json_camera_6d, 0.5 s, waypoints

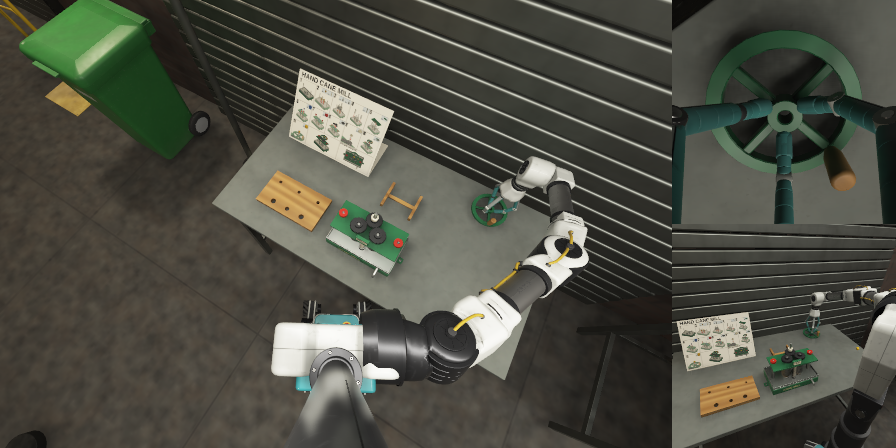R 632 -63 1210, 0 36 93, -3 93 -36, 25, tips 0 -18 198, 17 10 199, -17 10 199. Base. Camera 1146, -1 -36 -93
{"arm": {"position": [0.632, -0.063, 1.210], "rotation": [1.000, 0.025, -0.015, -0.029, 0.933, -0.358], "gripper": 0.025, "thumb": [0.000, -0.018, 0.198], "index": [0.017, 0.010, 0.199], "middle": [-0.017, 0.010, 0.199]}, "base": [0.000, 0.000, 0.000]}

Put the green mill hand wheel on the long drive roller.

{"arm": {"position": [0.561, -0.081, 1.115], "rotation": [0.973, -0.217, 0.081, 0.232, 0.908, -0.350], "gripper": 0.010, "thumb": [0.000, -0.004, 0.194], "index": [-0.004, -0.002, 0.191], "middle": [0.003, 0.000, 0.192]}, "base": [0.000, 0.000, 0.000]}
